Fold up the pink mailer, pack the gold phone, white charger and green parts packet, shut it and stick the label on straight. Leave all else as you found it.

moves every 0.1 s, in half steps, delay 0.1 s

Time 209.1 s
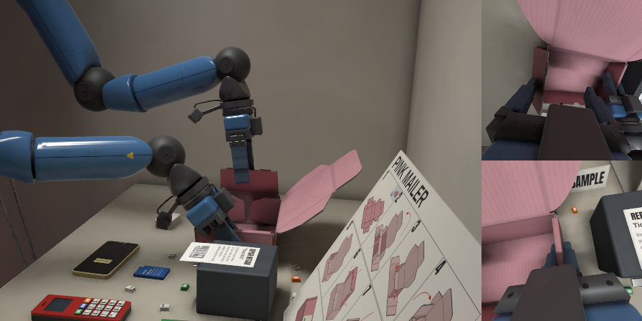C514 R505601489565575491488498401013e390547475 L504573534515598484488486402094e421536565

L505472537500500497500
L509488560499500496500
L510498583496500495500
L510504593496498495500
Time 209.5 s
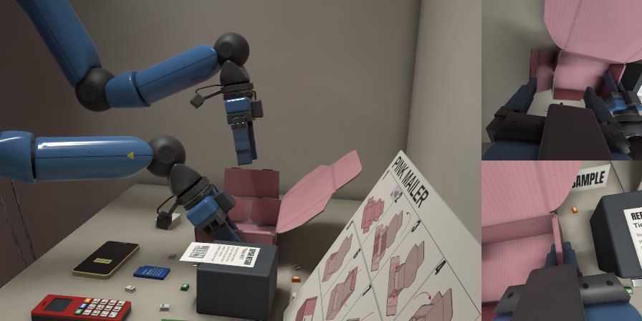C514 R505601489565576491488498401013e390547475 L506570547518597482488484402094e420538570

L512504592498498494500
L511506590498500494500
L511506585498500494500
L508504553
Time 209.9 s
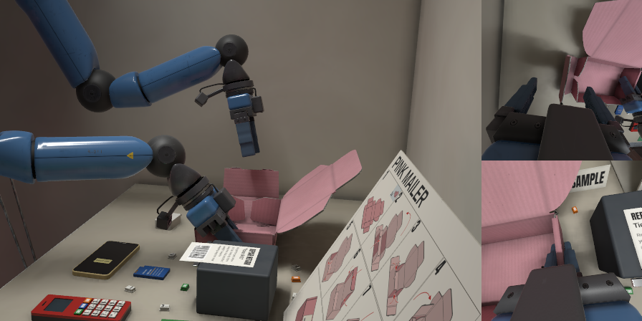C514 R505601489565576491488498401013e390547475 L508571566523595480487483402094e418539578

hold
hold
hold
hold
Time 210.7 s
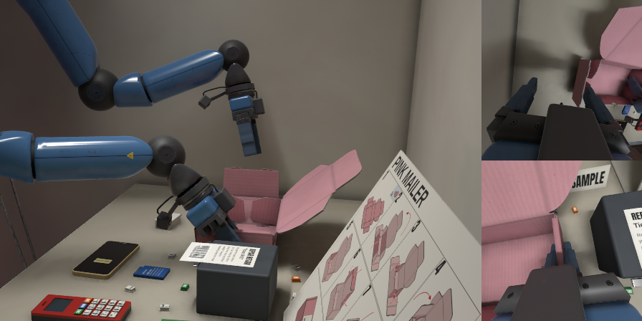C514 R505601489565576491488498401013e390547475 L509574574523595477486479403086e419539581

L501550489490502501472
L500556472484502500500
L495548457476502502500
L495532447469504503500
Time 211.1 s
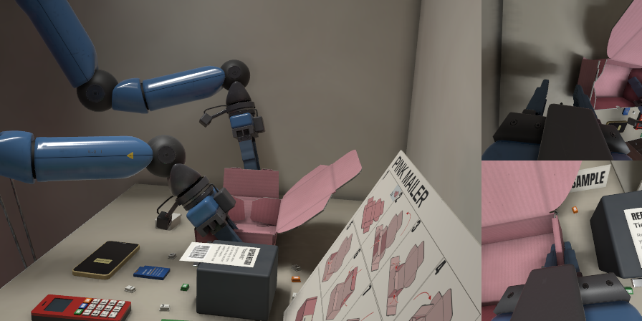C514 R505601489565576491489498401013e390547475 L509585570521592467485470406050e417539582

L494522440464504501500
L494514437463504500500
L496506433468502496500
L498498429477500488500
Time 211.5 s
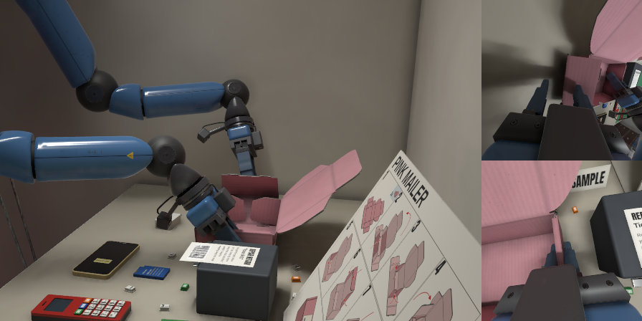C514 R505601489565576491489498401013e390547475 L507589555520578441482444419050e416540582

L500494432490496482500
L499494440503492479500
L504498452513490478500
L506504466520488478500
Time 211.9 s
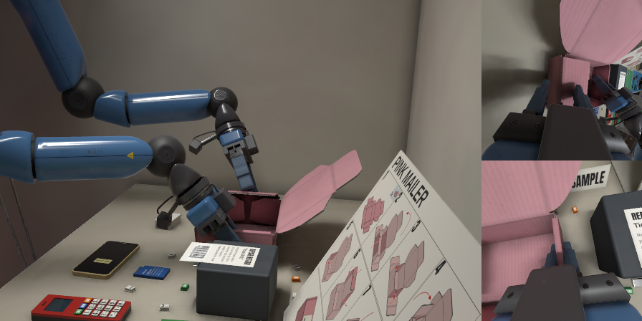C514 R505601489565576491488498401013e391547475 L507588542534575443478447418050e407544577

L509508479526488478500
L508512488529488478500
L508514494530488480500
L507516496530486483500
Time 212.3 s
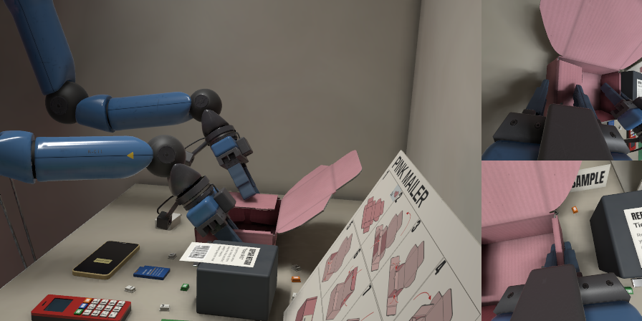C514 R505601489565576491488498401013e391547475 L508589539549577460478466409050e402546574

L509520498531486484500
L510524499531488484500
L512532505528488484500
L515536511524490485500
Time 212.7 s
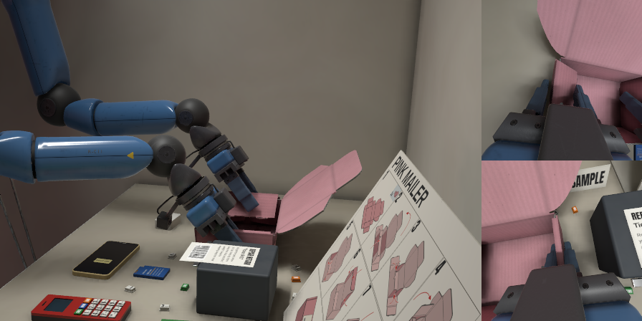C514 R505601489565576491488498401013e391547475 L510594539561577483485490402051e398547572

L511524509515494490500
hold
hold
L501502502
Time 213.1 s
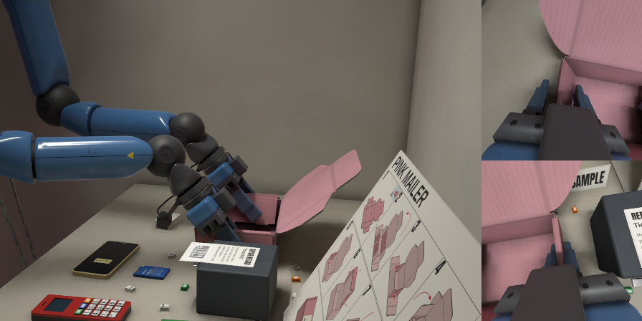C514 R505601489565576491488498401013e391547475 L512597540567574492488500401051e397546570

L501502502501500502460
L505504506503500500460
L509504511506498500460
L507502512
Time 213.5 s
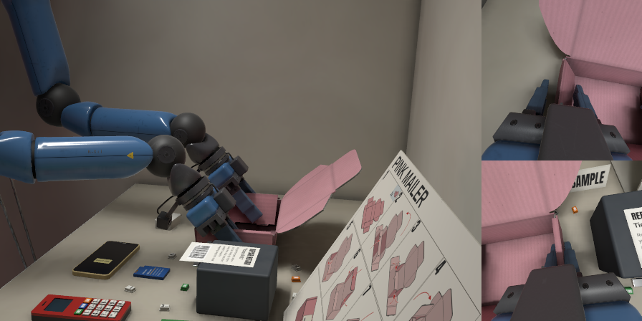C514 R505601489565576491488499401013e391547475 L512598541566574493488501401047e398546570

L506500513503498500469
hold
hold
hold
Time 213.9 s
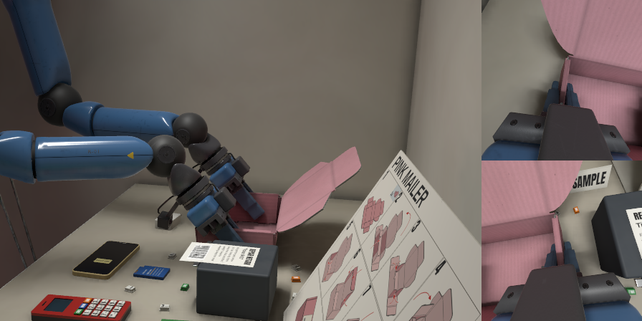C514 R506600490565575492488499401014e390547476 L513598542566575494489501401014e398546570

L504498505502500499495
hold
hold
L503498503502498499504
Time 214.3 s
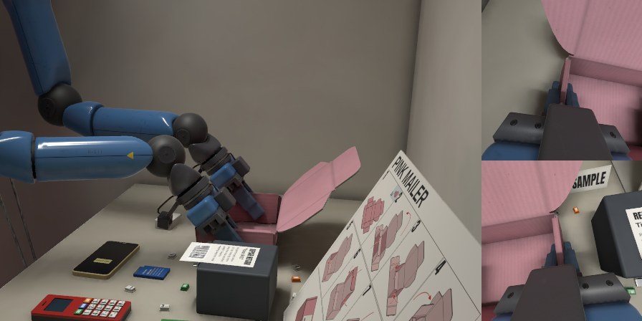C514 R506600490565575492488499401014e390547476 L513598542566575493488501401014e399546570

hold
L503498503502500499500
L503504503
L503514503
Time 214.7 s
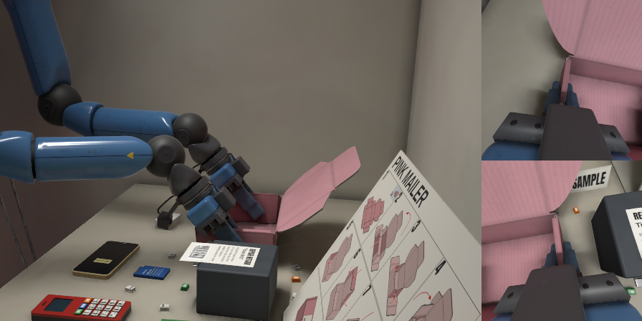C514 R506600490566575492488499401014e390547476 L513599542566575494488502401013e398546570

L501522502
L501528502
L500538503
L501548504
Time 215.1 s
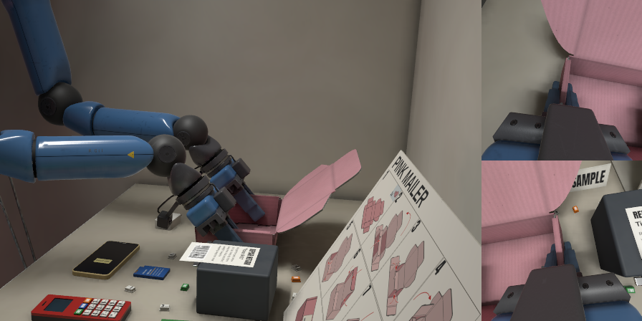C514 R505601490565576491487499401014e391546476 L513600542566575493488501401013e399546570

L501552504
hold
hold
L500544506
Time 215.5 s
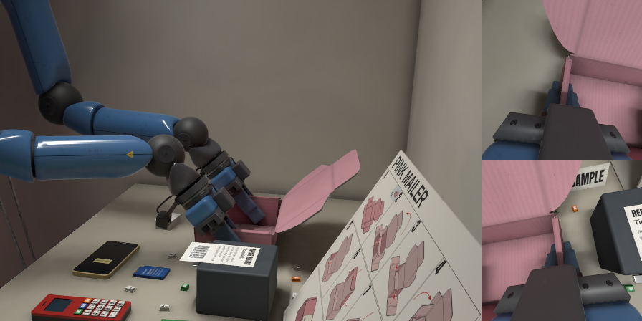C514 R505601490565576491487499401014e391546476 L513601542566575492487501401014e400546570

L500534506
L501518504
L501510504
hold
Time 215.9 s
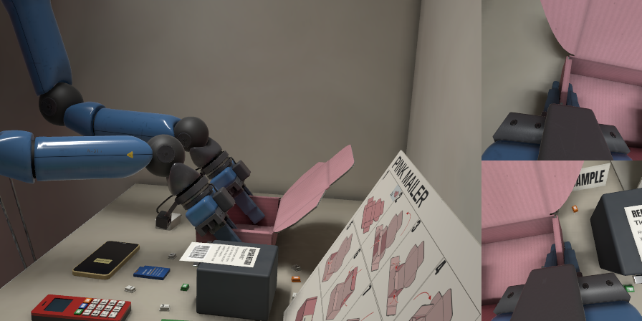C514 R505601490565576491488499401014e390547476 L513601542565576493487501401013e399546570

hold
hold
R502502499500500500500 L502502499500500500500
hold
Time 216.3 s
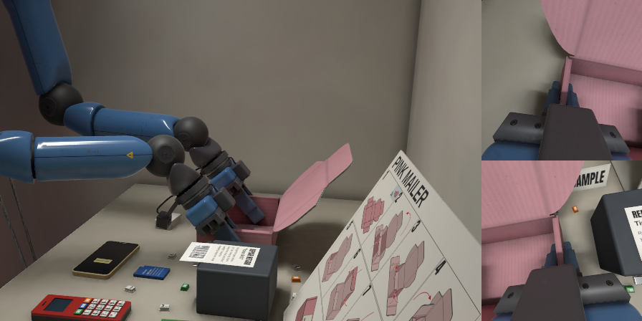C514 R505601490565576491488499401014e391547476 L513601542565576493487501401013e399546570

hold
hold
hold
R500500500500500500500 L500500500500500500500
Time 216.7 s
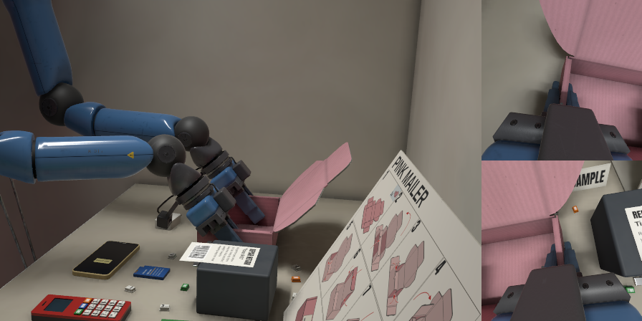C514 R505601490565576491487499401013e390547476 L513601542565576492487501401013e399546570

hold
hold
hold
R500500500500500500540 L500500500500500500540
R500500500500500500540 L500500500500500500540
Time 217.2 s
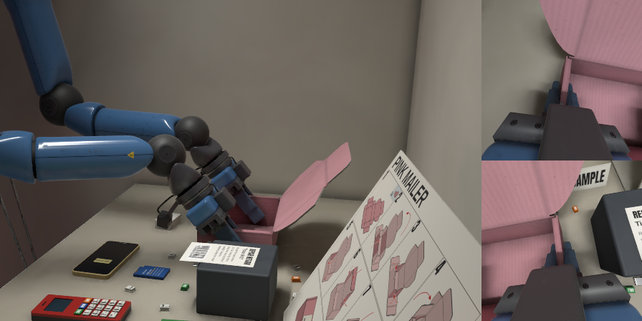C514 R505601490564576491487499401013e390547476 L513601542565576492487501401013e399546570

R500500500500500500540 L500500500502500499540
R500502500500500500540 L500500500502500499540
R500502500499500498540 L500500500500500500540
R500502500499500498540 L500502500500500500537
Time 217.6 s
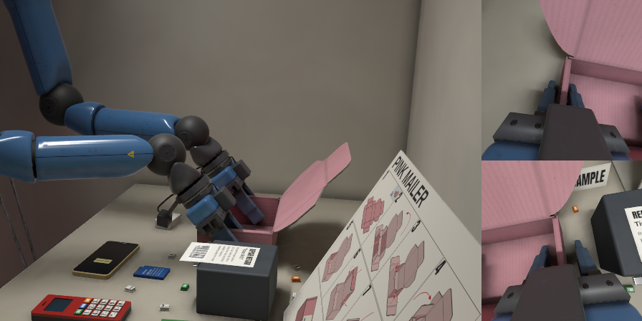C514 R505600490564576491487499401065e390547476 L513600542564576492487501401042e399546570

R500502500500500500527
hold
hold
hold
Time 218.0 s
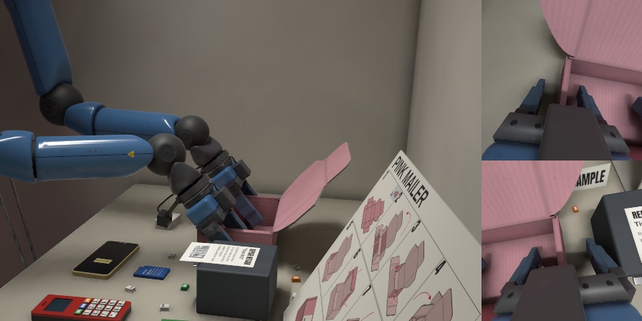C514 R505600490564576491487499401092e391547476 L513600542564576492487501401064e399546570

R496494501499500498500 L496494501500498497500
R482472507500500497500 L480472507499500498500
R466448513503502500500 L464450510498502501500
R449428511502502506500 L454436510500502506500
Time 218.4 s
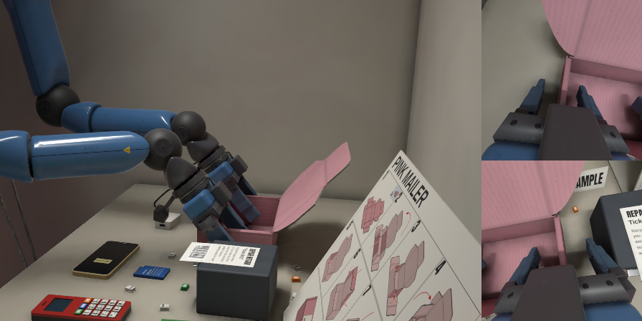C514 R503596491565576492487500401092e388547475 L510597543565576492487501401064e397547571

R437424509500496513500 L451434507501500510500
R433440507499482514500 L453434506502500512500
R436462504496468514500 L454444505500494513500
R434484503493454514500 L456474500493474516500
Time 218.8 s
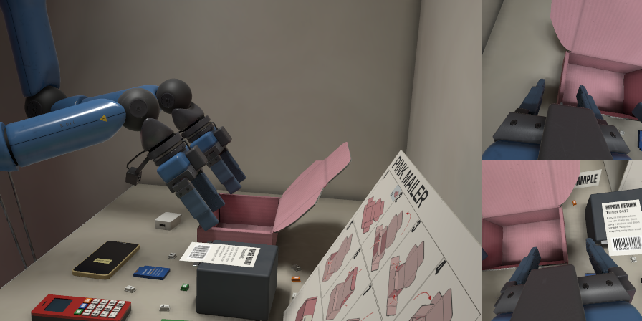C514 R487581493558582498499498400092e378549473 L498581545558581493488500401064e389548573

R432496503493444514500 L458500496488458520500
R432504500492442512500 L456510495487450522500
R432508500492440512500 L456510495485448523500
R432508500492440512500 L456510495485450523500
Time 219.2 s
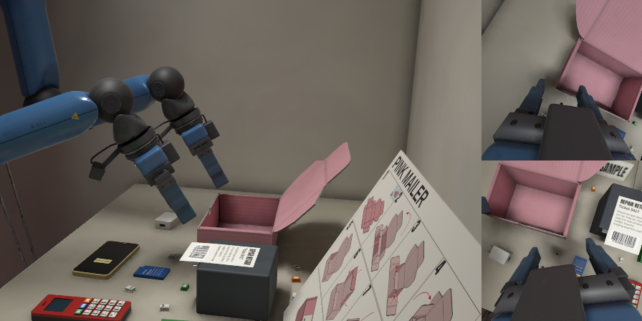C514 R474582493548586514537494407092e370549470 L490582544548588502519491402064e389548572

R433508499492442512500 L456510495487450524500
R433508499492442512500 L455510493488450523500
R431510495492442512500 L455508493487450522500
R431508495492442512500 L454508492487450522500
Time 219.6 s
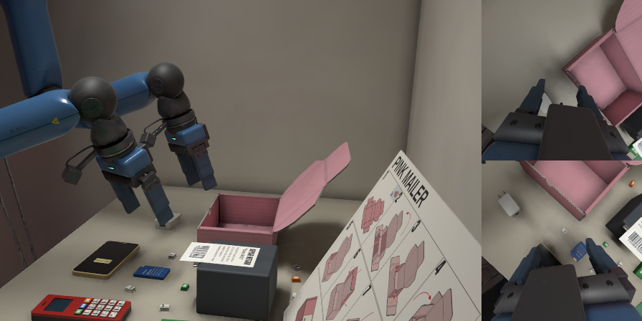C514 R457583493529592527577494437092e363549470 L479584542528596507560489421064e392548570

R429508497492442512500 L454508492485450523500
R431506495492442512500 L454510492485450523500
R441506495493450511500 L455508490487450522500
R468504496498472507500 L457508489487450522500
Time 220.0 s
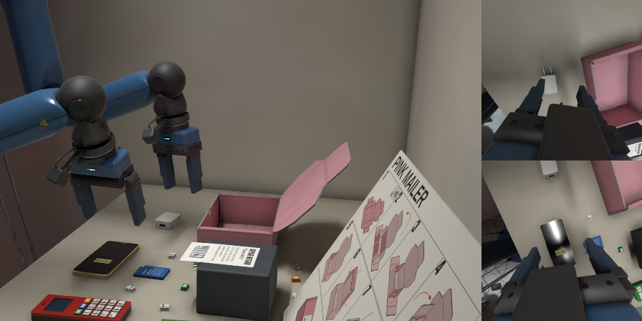C514 R443585492509595530597499474092e360549470 L469586540509599504587494450064e393547570

R492502499500492503500 L463506490488456520500
L478502495493476511500
hold
L500500500498500501500
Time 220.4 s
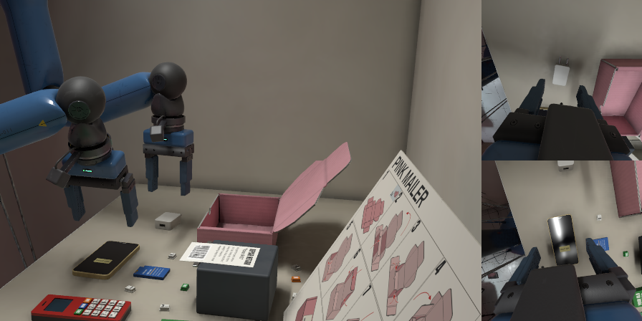C514 R442585491507595530597500478092e360549470 L464587539500600500595500469064e393548570

hold
hold
R502530499 L500530500
R503560497500498500500 L498560501
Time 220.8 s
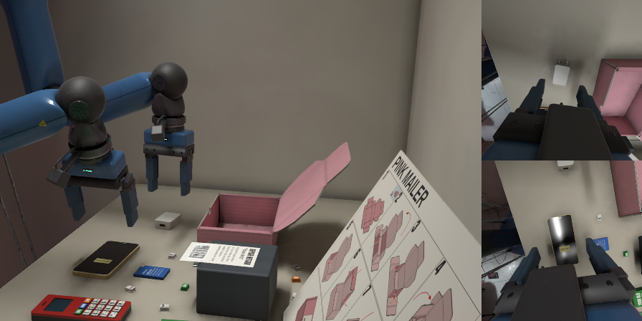C514 R442586491507595530597500478092e360549470 L464587539500600499595500469064e393548570

R505570496 L497570503
R505564496 L498564501
R503550497 L500550500
R502534499 L500536500
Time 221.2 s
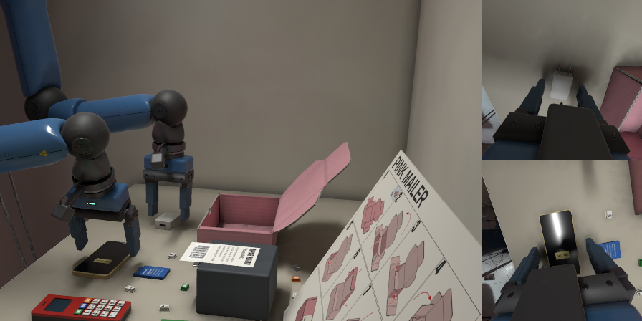C514 R443602491506595530598500479092e359549470 L463603539499600499595500469064e390548571

R500518500 L500518500
hold
hold
hold
hold
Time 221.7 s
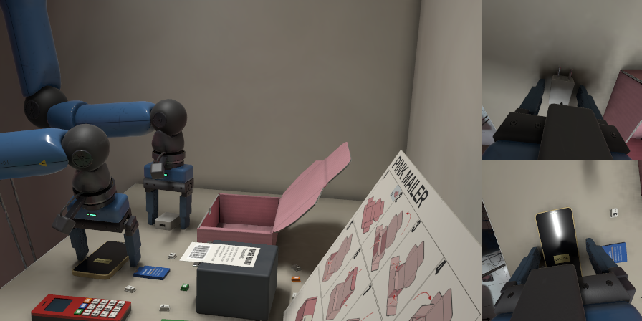C514 R443604491507595530598500478092e359549470 L463605539500600499595500469064e390548571

hold
R499498498
hold
hold
hold
R500500500500500500471 L500500500500500500464
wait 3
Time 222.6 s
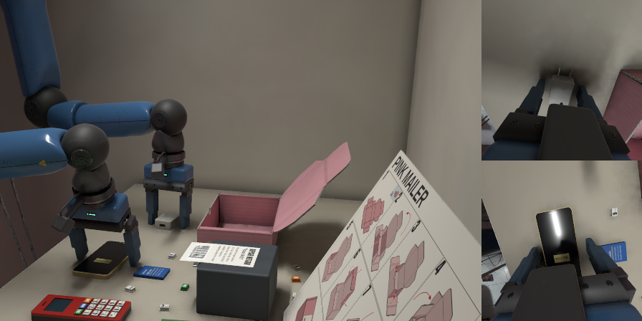C514 R443604491507595530598500478092e359549470 L463605539500600499595500469064e390548571

hold
hold
hold
R500500500500500500492
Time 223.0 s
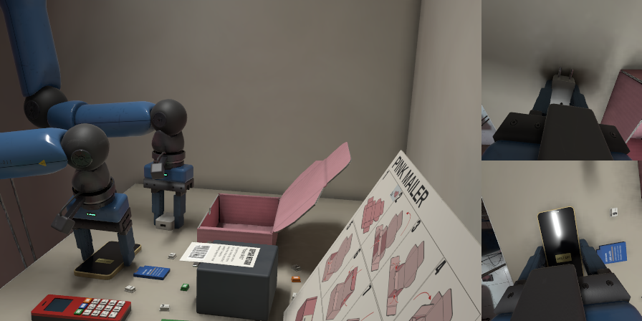C514 R443604491507595530598500478070e359549470 L463605539500600499595500469037e390548571

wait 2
R500464500 L500470500
R500428500 L500440500
R504424502 L497432500500500497500
R511438507 L490438501500500494500
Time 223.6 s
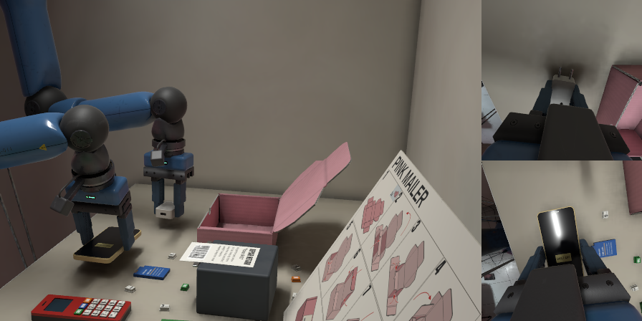C514 R443593491507595530598500478069e360549470 L463595539501600499595499469037e390548571

R527452517500498500500 L480452501501500489500
R544464528 L469466503499500480500
R566474541500496500500 L450480503497500466500
R583482553500496500500 L439488505497500456500
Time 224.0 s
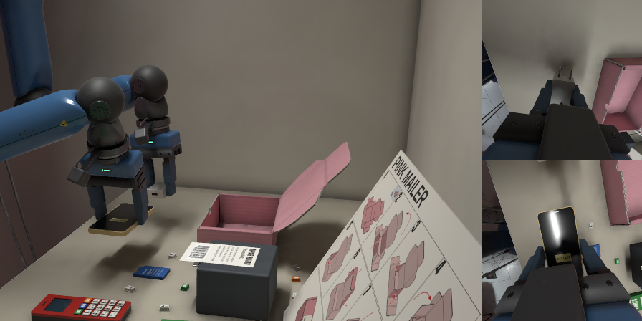C514 R453585496506595530598500480069e372549470 L456587540517599499594483469037e378549577

R590484557500496500500 L457492505497500469500
R591486559500496500500 L484496503
R594488556502496499500
R598490554502496499500
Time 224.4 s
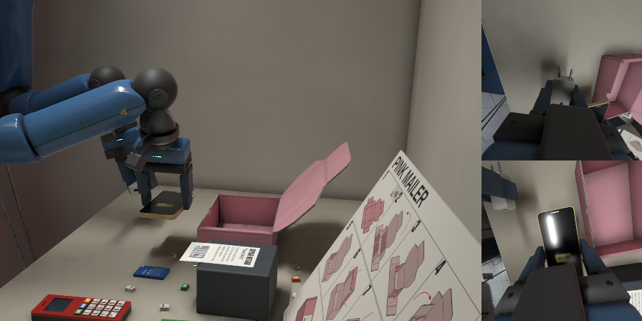C514 R472582509505595530599501483069e394546476 L451586540531595497590470470037e367549583

R600492547502496499500
R600494538
R600502523499498498500
R593506508
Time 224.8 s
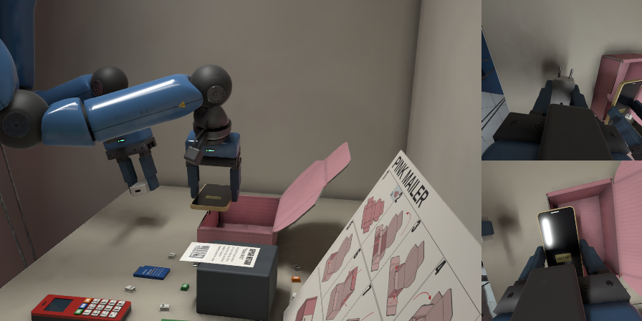C514 R492581517504595531599501486069e410539480 L451586540530595497590470470037e367549583

R558504501
R521502498
hold
R497498497502500499500
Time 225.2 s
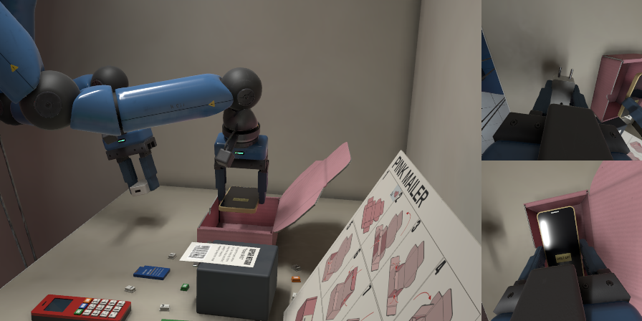C514 R502582518504595530599500486069e422531482 L451586540530595497591470469037e367549583

hold
hold
hold
hold
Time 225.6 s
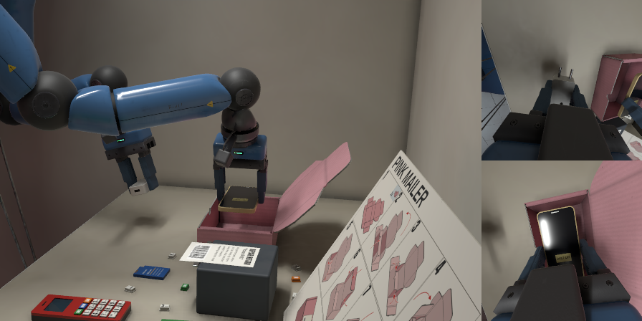C514 R502582518504595531599500486069e422531482 L451586540530595497590470470037e367549583

R500500500
hold
hold
R500532497
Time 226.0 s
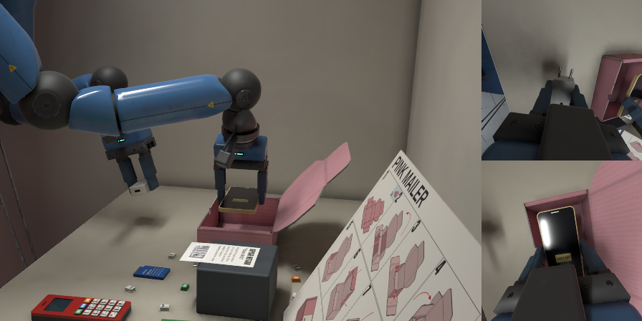C514 R502583518504595531599500486069e422531482 L451586540530595497590470470037e367549583

R502566496
R502578496
R502570499
R500554500
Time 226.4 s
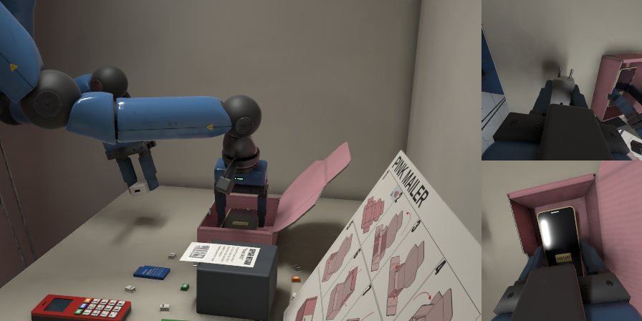C514 R503596517504595531599501486069e423531482 L451586540530595497590470470037e367549583

R497536500
R497518500
hold
hold
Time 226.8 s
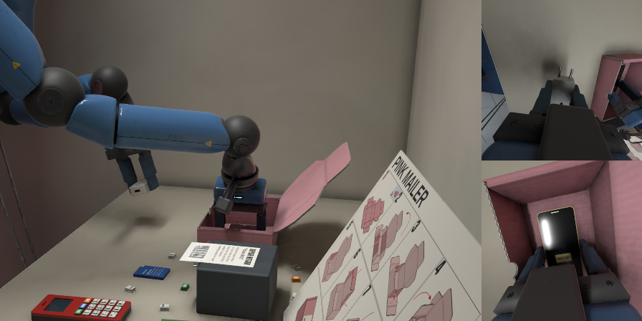C514 R503603517504595531599500486070e424530482 L451586540530595497590470470037e367549583

hold
hold
hold
hold
hold
R500500500500500500512
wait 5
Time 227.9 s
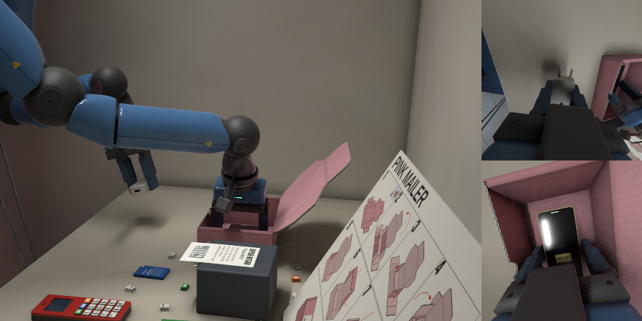C514 R503603517504595531599500486081e424530482 L451586540530595497590470470037e367549583

R497482500
R497454500
R500428500
R502408499
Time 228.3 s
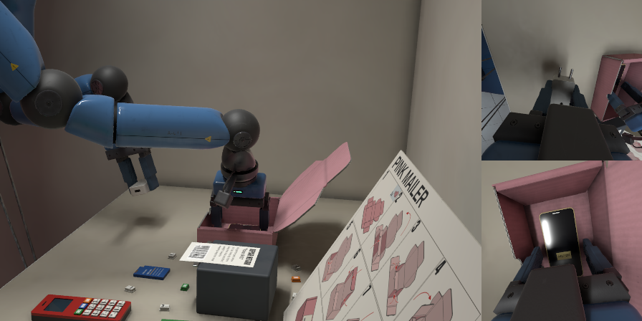C514 R502599517504595531599500486081e423531482 L451586540530595497591470470037e367549583

R498414491500504500500
R495438481500510500500
R491456461500520503500 L522496495501498504500
R487460432500534503500 L560492484500492513500
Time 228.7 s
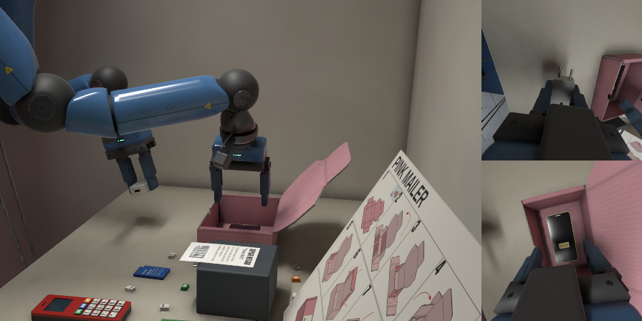C514 R502580514506595530598500481081e420533480 L451586540530595498591471470037e369549582

R484464409500542500500 L587488476500488518500
R483470402500546500500 L595488473500488521500
R482476400500548500500 L595486473500488521500
R479482400500548500500 L594486475500488521500
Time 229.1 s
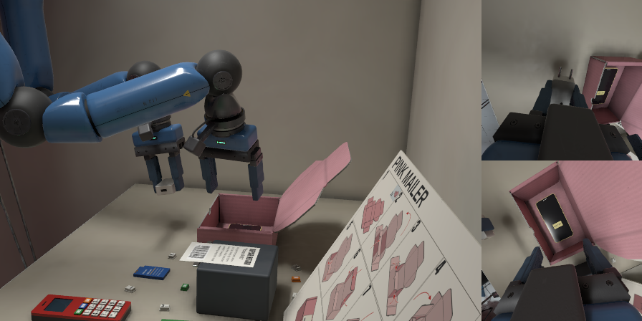C514 R498573495515595527587500450081e411539473 L470584535516599499596484477037e395547568

R479488400500548500500 L594488478500490518500
R479496400500550500500 L593492480499492514500
R478506399500550503500 L595498480499492511500
R479512397498550501500 L598506480500494506500
